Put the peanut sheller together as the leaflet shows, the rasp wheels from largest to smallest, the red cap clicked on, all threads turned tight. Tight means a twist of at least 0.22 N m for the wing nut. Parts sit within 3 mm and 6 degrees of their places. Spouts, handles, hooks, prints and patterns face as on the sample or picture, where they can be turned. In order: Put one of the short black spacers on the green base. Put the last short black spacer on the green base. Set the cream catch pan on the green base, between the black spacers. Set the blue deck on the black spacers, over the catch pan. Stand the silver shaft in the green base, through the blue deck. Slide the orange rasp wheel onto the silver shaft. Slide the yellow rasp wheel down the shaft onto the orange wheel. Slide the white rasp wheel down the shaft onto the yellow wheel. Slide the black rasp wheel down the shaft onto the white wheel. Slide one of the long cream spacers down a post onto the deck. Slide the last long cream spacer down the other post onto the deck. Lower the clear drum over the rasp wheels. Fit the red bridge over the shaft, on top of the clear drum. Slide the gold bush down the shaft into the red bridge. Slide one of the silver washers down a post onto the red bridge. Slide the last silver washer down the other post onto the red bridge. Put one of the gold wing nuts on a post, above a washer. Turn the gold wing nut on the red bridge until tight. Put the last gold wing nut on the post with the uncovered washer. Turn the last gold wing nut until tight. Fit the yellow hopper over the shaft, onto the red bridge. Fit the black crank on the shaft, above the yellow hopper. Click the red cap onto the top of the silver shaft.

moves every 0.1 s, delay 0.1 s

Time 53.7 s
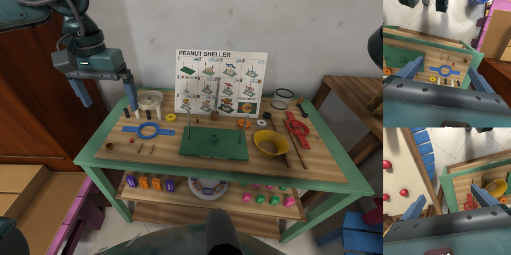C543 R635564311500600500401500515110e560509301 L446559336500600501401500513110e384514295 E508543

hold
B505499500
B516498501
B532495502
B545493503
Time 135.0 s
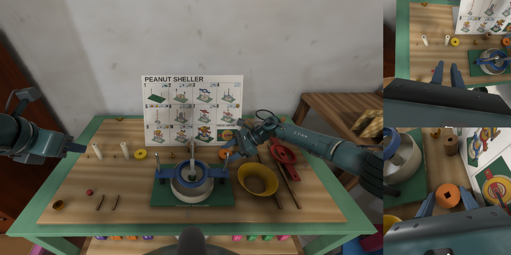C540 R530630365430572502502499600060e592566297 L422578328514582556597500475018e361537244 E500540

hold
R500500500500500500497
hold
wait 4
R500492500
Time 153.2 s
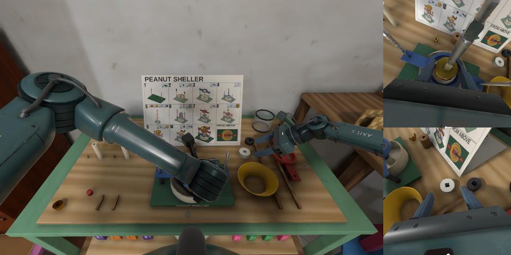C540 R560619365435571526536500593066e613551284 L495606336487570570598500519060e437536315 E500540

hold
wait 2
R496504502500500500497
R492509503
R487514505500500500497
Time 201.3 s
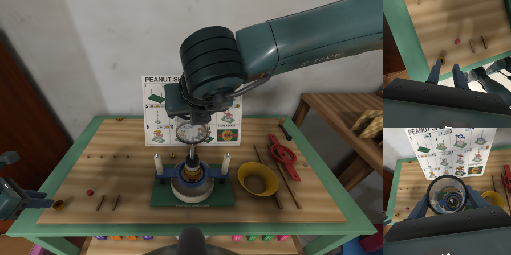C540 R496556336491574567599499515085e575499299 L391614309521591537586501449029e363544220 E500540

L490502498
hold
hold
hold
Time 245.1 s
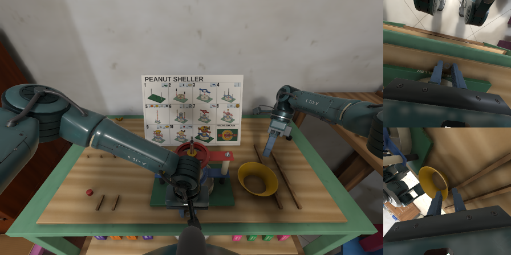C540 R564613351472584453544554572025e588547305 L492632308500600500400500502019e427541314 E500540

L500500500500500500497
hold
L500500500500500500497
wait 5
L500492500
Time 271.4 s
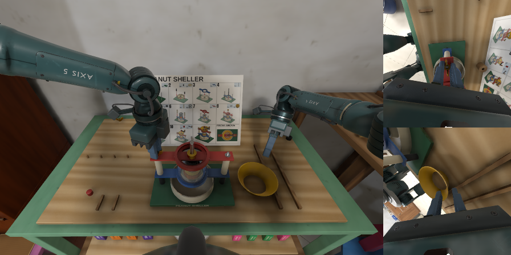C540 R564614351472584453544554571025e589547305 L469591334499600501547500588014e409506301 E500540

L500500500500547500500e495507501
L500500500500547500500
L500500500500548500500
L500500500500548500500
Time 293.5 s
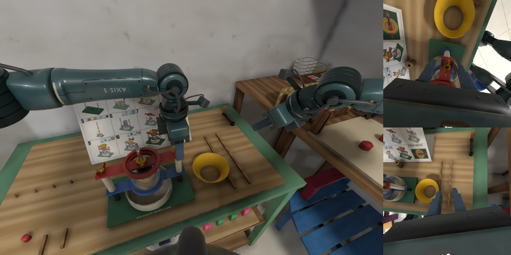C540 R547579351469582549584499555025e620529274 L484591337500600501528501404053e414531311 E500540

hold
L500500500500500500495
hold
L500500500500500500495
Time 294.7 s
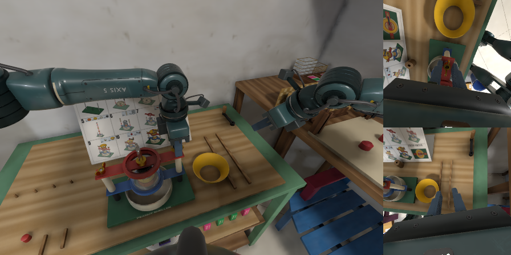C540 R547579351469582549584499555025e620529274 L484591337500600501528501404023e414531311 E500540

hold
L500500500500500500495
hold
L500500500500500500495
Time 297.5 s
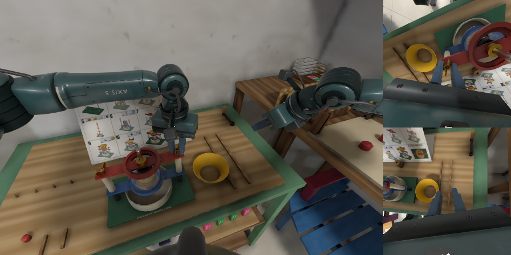C540 R547579351469582549584499555025e620530274 L484591337500600500403499524028e415534311 E500540

hold
hold
hold
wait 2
L507498510500492500500
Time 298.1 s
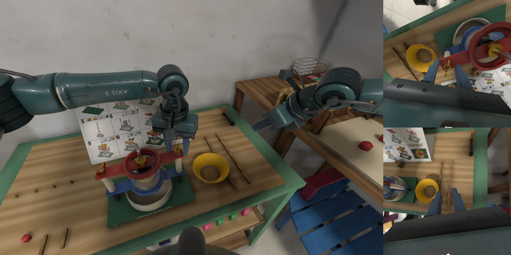C540 R547579351469582549584499555025e620530274 L484591337500600500403500524040e415534311 E500540

L514497519500484500500
L518497517500481500500
L519497509501481500500
L518498498501481500500
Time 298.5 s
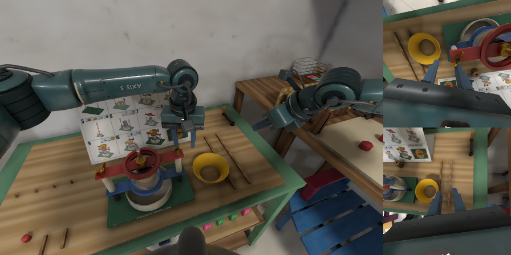C540 R547579351469582549584499555025e620530274 L491590343499600500400499498040e423533313 E500540

L516498490500481500500
L510499483500481500500
L503500480500481499500
L494500481500481499500
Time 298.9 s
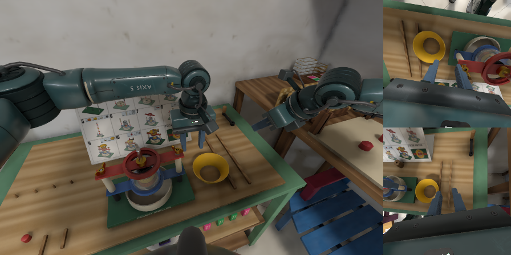C540 R547579351469582549584499555025e620530274 L496590337500600501405500470040e425533313 E500540

L486500488500481500500
L481500497500482500500
L478500505500481500500
L477500514499481500500
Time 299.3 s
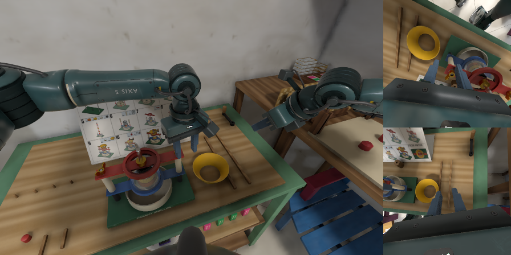C540 R547579351469582549584499555025e620530274 L489590335500600501417501444040e417532312 E500540

L480500521499481500500
L487501525500481501500
L495501525500482501500
L505500519500482500500
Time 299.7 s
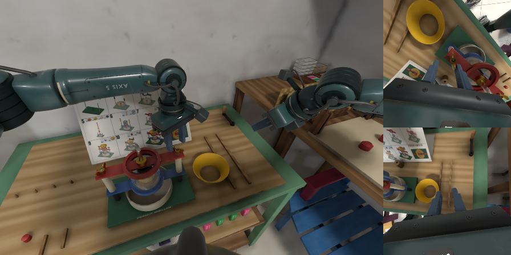C540 R547579351469582549584499555025e620530274 L483590344500600500436500423040e416533311 E500540

L513500513501481500500
L518500505501481500500e518494504
L520500497500482500500e516495503
L517500489500482500500
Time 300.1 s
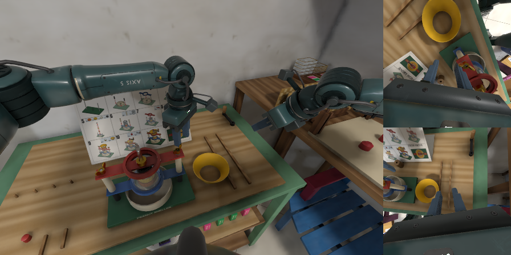C540 R547579351469582549584499555025e620529274 L489590347499600500460500408040e423531313 E500540

L511500484500481500500
L501500482500481500500
L491500483500481500500
L481500486500481500500
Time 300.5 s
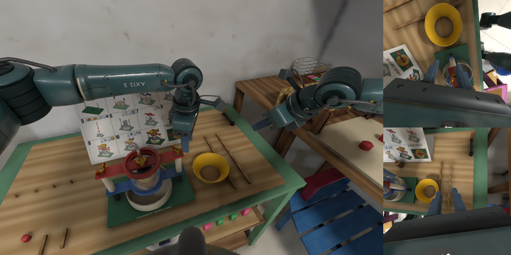C540 R547579351469582549583499555025e620529274 L490590340500600501487501401040e421530312 E500540

L474500491500481500500
L472500498500482500500
L473501505499482500500
L480500512499481500500
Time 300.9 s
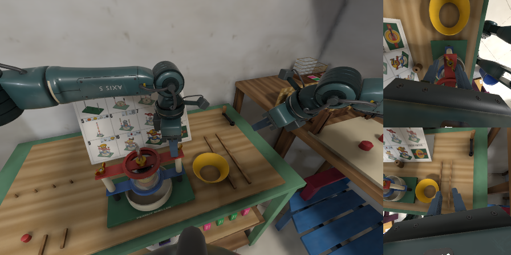C540 R547579351469582549583499555025e620529274 L481590338500600501512501401040e413530310 E500540

L488500517500481500500
L498500518500481500500
L507500518500481500500
L515500513500482501500
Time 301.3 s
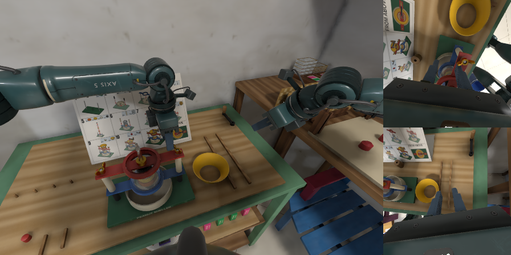C540 R547579351469582549584499555025e620529274 L478590346500600500543500410040e412531310 E500540

L519500507501482501500
L519500498501481500500
L515500489500481500500
L508500481500482499500
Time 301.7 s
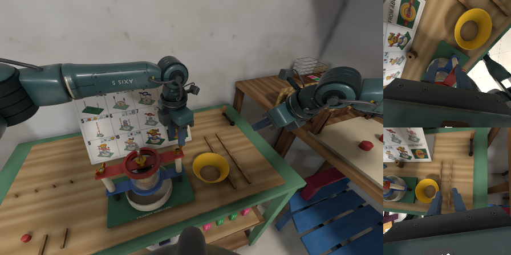C540 R547579351469582549584499555025e620529274 L485590345499600500567501425040e419530312 E500540

L500500476500482499500
L491500475500481500500
L484501476500481500500
L479501482499481500500
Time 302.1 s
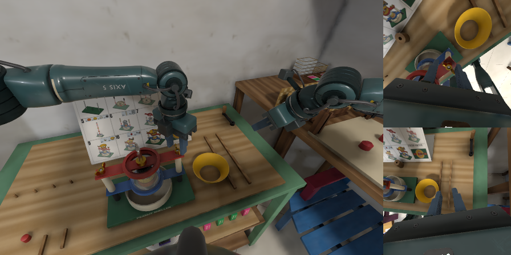C540 R547579351469582548583499555025e620529274 L482590335500600501585501447040e412529309 E500540

L477500491499481500500
L480500502499481500500
L485500511500481501500
L491500517500482501500e501496500
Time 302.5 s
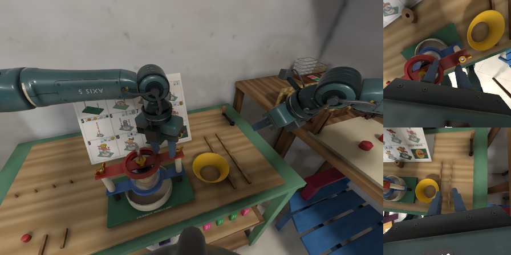C540 R547579351469582549584499555025e620529274 L474590335500600501596500473040e405529307 E500540

L499500520500482500500
L508500519500481500500
L514501514500481500500
L518501503500481500500
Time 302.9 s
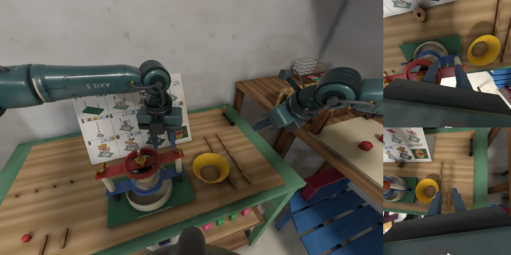C540 R547579351469582549584499555025e620530274 L476591342500600500600500501040e410529309 E500540

L519500494501481500500
L518500485501481500500
L515500477500482500500
L508500473500482500500
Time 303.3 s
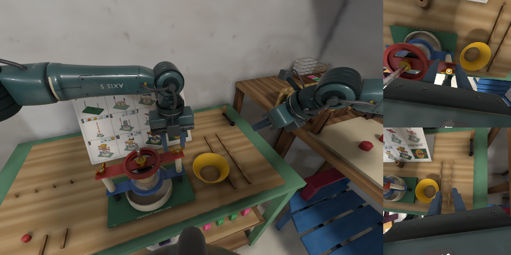C540 R547579351469582548584499555025e620530274 L483591337499600501596500529040e414527310 E500540

L503500474500483500500
L500502492500489500500
L500503511
L501503517
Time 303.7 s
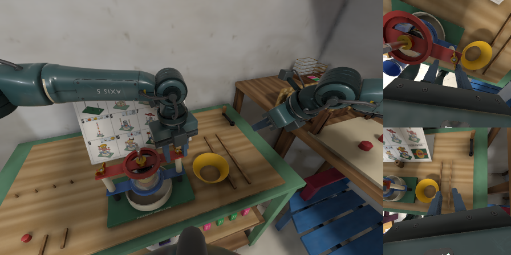C540 R547579351469582549584499555025e620530274 L484591333499600501590500545040e414527310 E500540

L502502513
L501501506
L500500502
hold
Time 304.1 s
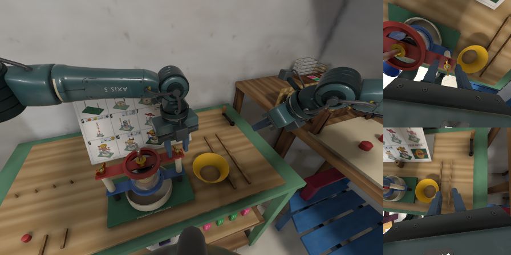C540 R547579351469582549584499555025e620530274 L484592336499600501590500544040e415528310 E500540

hold
L500500500500500500495
hold
L500500500500500500495
hold
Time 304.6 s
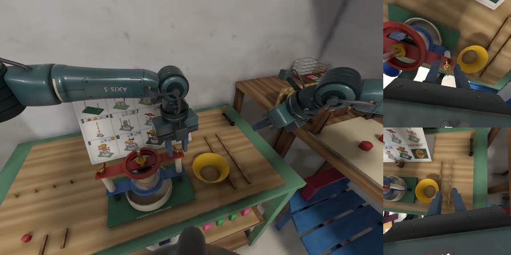C540 R547579351469582549584499555025e620530274 L484592336499600501590500544032e415528310 E500540

L500500500500500500495
hold
L500500500500500500495
hold
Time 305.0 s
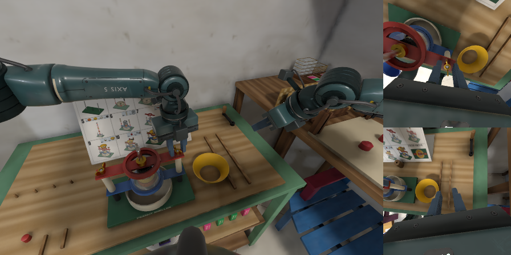C540 R547579351469582549584499555025e620530274 L484592337499600501590500544022e415528310 E500540

L500500500500500500495
hold
L500500500500500500495
hold
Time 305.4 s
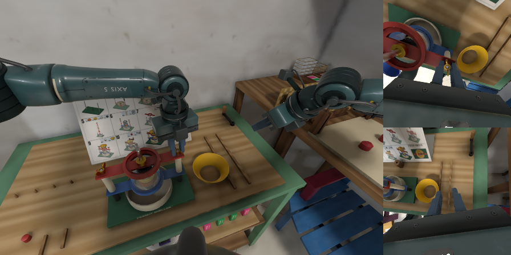C540 R547579351469582549584499555025e620530274 L484592337499600501590500544015e415528310 E500540

L500500500500500500495
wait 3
L500500500500519500500
L500500500500539500500
L500500500500547500500
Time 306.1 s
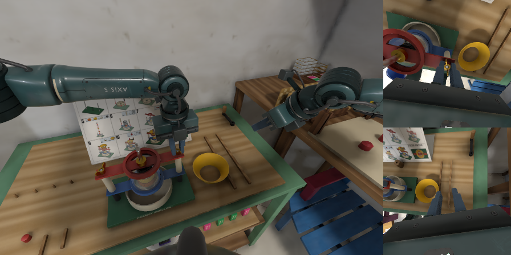C540 R547579351469582549584499555025e620530274 L484592337499600501598500517014e415529311 E500540

L500500500500548500500
L500500500500548500500e500500500
L500500500500547500500
L500500500500547500500
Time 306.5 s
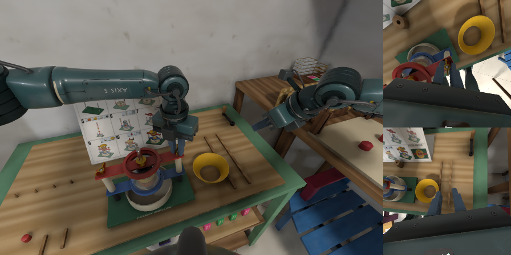C540 R547579351469582549584499555025e620530274 L484592337500600501586501449014e415529311 E500540

L500500500500548500500
L500500500500548500500
L500500500500548500500
L500500500500547500500
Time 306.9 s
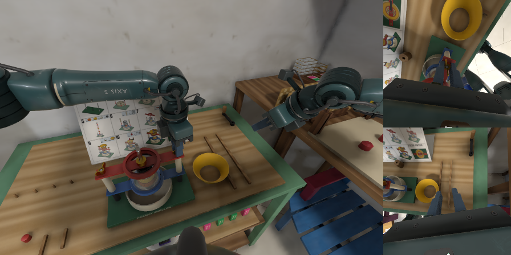C540 R547579351469582549584499555025e620530274 L484592337500600501531501405014e415531311 E500540

L500500500500548500500
L500500500500548500500
L500500500500544500500e500500500
L500500500500528500500
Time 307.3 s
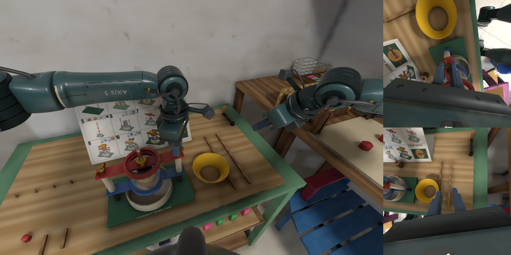C540 R547579351469582549584499555025e620530274 L484592337500600501464501407015e414532311 E500540

L500500500500511500500
hold
hold
L500500500500506500500
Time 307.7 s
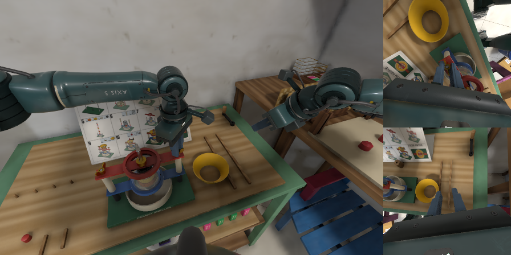C540 R547579351469582549584499555025e620530274 L484592337500600501456501410014e414532311 E500540

L500500500500510500500
L500500500500508500500
hold
hold
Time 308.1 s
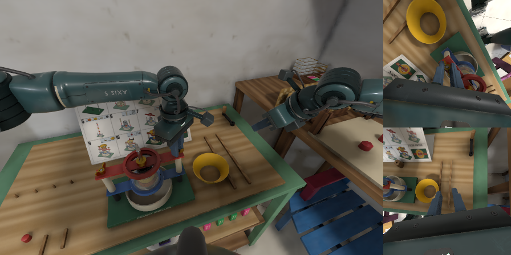C540 R547579351469582549584499555025e620530274 L484592337500600501448501414014e414532311 E500540

L500500500500501500516
hold
hold
hold
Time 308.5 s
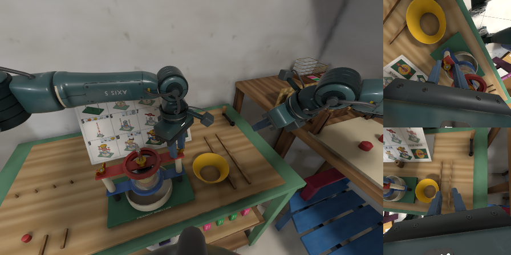C540 R547579351469582549584499555025e620530274 L484592337500600501448501415030e414532311 E500540

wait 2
R496504497500498497497 L500492500
R491508494501496494500 L499483499
R486513490503494491500 L496478496500498500500
R483517487504493489500 L490478490500495500500
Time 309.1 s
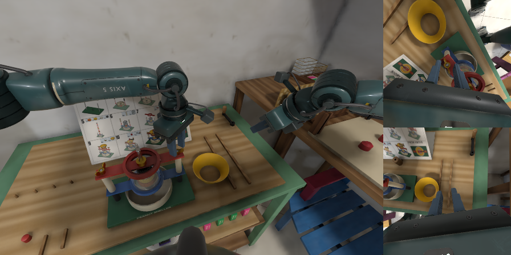C540 R545581349472583548581494558022e618529277 L484587336500600501448501415030e413530310 E500540

R479520485504492487500e487496519 L478487479500490500500
R477521484503491486500e480495525 L468498468500485500500
R476521484503491485500 L462504463500483500500
R477522483503491485500 L461506462499482500500
